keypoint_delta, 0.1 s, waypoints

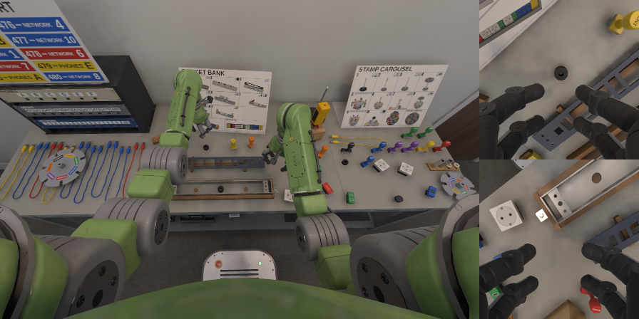R 147 676 369, -1 100 0, -86 -1 51, 44, tips 19 -30 147, 18 30 147, -18 30 146, -18 -30 146. L -171 700 541, 0 100 0, 72 0 -70, 30, tips 18 23 146, 18 -23 147, -18 -23 147, -18 23 147. Base. Camera 850, 0 87 49, 100 0 0

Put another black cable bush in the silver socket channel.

R500532500496501502504501497t500500500i500501499m500500500r500499500 L500533500503499496497499502t500500500i500500499m500500499r500500500 B500501500
